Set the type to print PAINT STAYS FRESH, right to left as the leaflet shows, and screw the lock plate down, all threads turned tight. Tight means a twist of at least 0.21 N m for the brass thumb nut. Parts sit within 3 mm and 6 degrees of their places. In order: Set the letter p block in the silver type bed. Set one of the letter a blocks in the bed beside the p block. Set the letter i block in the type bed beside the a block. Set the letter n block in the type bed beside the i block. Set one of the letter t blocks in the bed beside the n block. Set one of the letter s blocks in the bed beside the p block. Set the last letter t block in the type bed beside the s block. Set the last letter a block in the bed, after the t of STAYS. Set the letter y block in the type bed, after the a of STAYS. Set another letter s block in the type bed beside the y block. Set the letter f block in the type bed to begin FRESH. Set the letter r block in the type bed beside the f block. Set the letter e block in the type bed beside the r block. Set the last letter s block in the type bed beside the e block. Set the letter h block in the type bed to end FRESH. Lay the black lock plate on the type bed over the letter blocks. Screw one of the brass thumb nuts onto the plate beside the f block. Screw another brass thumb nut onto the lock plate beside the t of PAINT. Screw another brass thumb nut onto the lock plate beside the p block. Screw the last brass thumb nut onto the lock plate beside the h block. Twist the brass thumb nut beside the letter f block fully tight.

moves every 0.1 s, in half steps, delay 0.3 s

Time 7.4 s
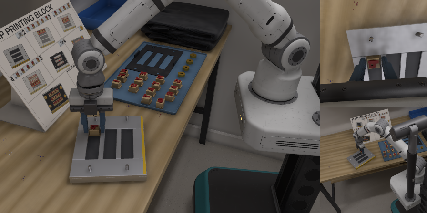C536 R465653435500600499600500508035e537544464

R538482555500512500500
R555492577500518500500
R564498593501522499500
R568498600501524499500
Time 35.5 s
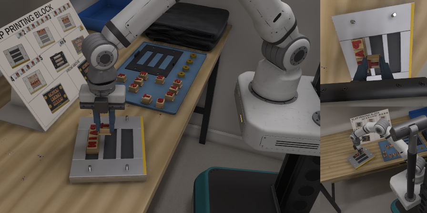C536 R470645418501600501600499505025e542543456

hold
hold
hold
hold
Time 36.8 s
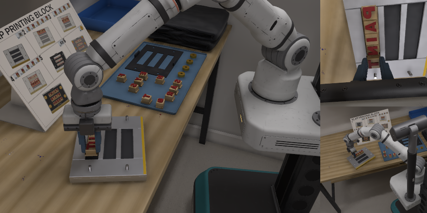C536 R467650411500600500600500509025e538550452

R500506500
hold
hold
R500500500500500500510
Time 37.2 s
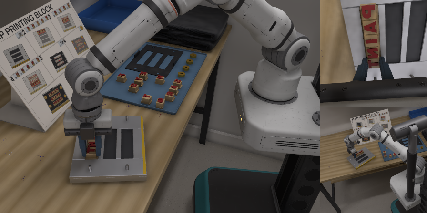C536 R467653411500600500600500509025e538551451

hold
hold
hold
hold
hold
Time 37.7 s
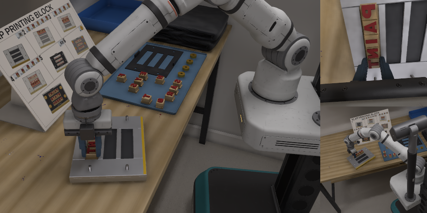C536 R467653411500600500600500509035e538551451

R500486500
R503472503500502500500
R511466515500512500500
R524472532500528500503
R543482561500552500500
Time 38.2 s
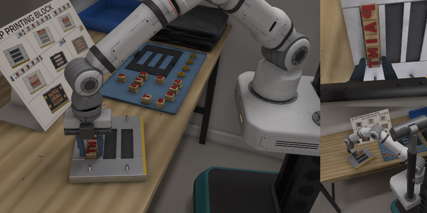C536 R467651411500600500600500508035e538550452

R562492587500572500500
R575496608500586500500
R581498613500594500500
R582498615500596500500
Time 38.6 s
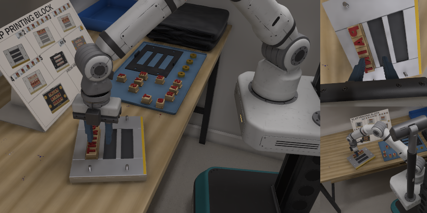C536 R475647423500600500597500475038e545539459

R583498616499596499500
R582498618500596497500
R581500616501596499500
R577508609501592499500
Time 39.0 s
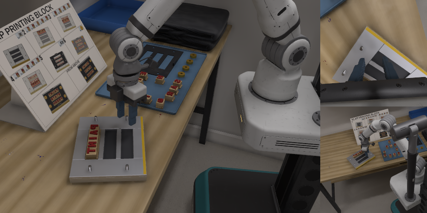C536 R494647450500600499552499415038e556527472

R571516600501584499500
R554522576501562499500
R535522549501540499500
R516514523501520499500
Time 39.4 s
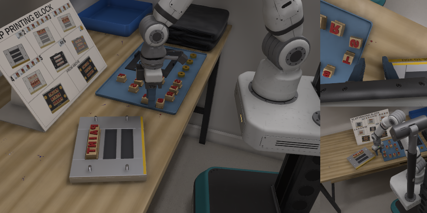C536 R508649469500600499498499400038e566520483

hold
hold
hold
R500514500
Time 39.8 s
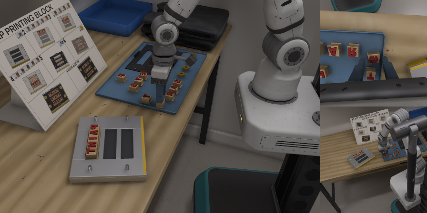C536 R512652476500600500479500402038e567519485

R500526500500500500494
R500530500
R500522500
hold
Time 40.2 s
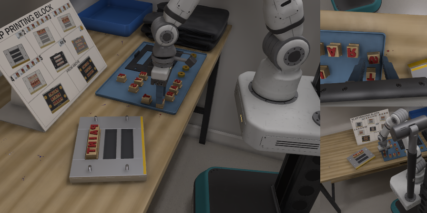C536 R512655476501600500479500402032e564520485

hold
hold
R500500500499500501487
hold
